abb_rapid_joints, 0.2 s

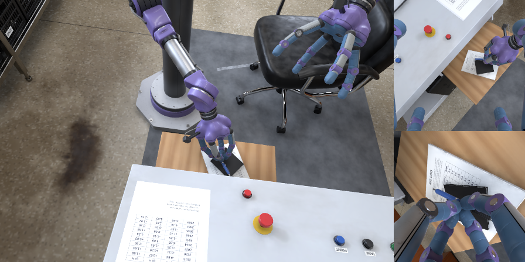R joints 14 -7 67 11 -54 -125, 705 -175 65, 57 7 -82, -64 66 -40, 0, tips 0 -9 178, 17 -1 179, 0 11 179, -13 1 179. L joints 39 -7 84 77 -119 103, 727 22 467, 28 -69 -67, -74 -60 30, 195, tips 0 110 179, 110 0 179, 0 -110 179, -110 0 179. Camera 976 -526 999, -38 30 -87, 49 87 8
T_ROB_R: MoveAbsJ [14.4,-6.7,66.6,10.8,-53.6,-124.6], vmax, fine, tool0;
T_ROB_R: g_MoveTo 0.0;
T_ROB_R: Set_thumb [0.0,-8.7,177.9];
T_ROB_R: Set_index [16.6,-1.4,178.5];
T_ROB_R: Set_middle [0.4,10.8,178.6];
T_ROB_R: Set_ring [-13.0,1.0,179.1];
T_ROB_L: MoveAbsJ [38.9,-6.7,83.5,77.4,-118.6,102.8], vmax, fine, tool0;
T_ROB_L: g_MoveTo 195.4;
T_ROB_L: Set_thumb [0.0,109.8,178.8];
T_ROB_L: Set_index [109.9,0.1,178.8];
T_ROB_L: Set_middle [0.1,-109.9,178.8];
T_ROB_L: Set_ring [-109.9,0.0,178.8];

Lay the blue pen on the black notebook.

T_ROB_R: MoveAbsJ [16.0,-5.8,64.5,17.3,-53.5,-135.1], vmax, fine, tool0;
T_ROB_R: Set_thumb [0.0,-6.5,176.8];
T_ROB_R: Set_index [12.4,0.3,176.4];
T_ROB_R: Set_middle [2.1,5.8,175.8];
T_ROB_R: Set_ring [-9.0,1.2,177.1];
T_ROB_L: MoveAbsJ [38.9,-6.7,83.5,77.4,-118.6,102.7], vmax, fine, tool0;
